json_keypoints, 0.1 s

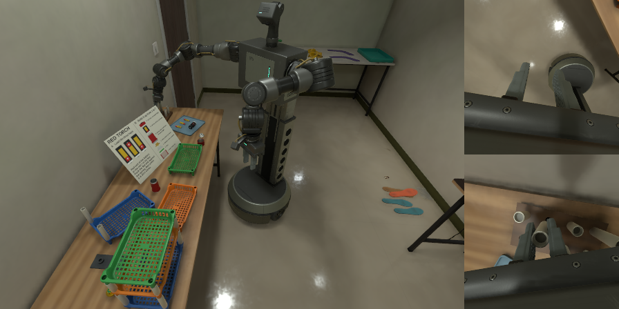R 540 -643 115, 32 -13 -94, -37 -93 0, 18. L 577 412 336, 0 1 -100, -13 -99 -1, 36. Base. Camera 1056 876 943, -49 -58 -65, -77 64 1
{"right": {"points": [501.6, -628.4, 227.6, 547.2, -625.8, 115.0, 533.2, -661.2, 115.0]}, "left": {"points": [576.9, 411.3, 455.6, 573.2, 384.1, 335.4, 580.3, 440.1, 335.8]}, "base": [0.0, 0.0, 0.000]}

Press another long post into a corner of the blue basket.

{"right": {"points": [491.9, -592.3, 244.9, 534.6, -593.2, 132.2, 529.2, -612.9, 132.2]}, "left": {"points": [576.5, 411.6, 455.9, 572.9, 384.3, 335.8, 580.1, 440.3, 336.1]}, "base": [0.2, 0.0, 0.000]}
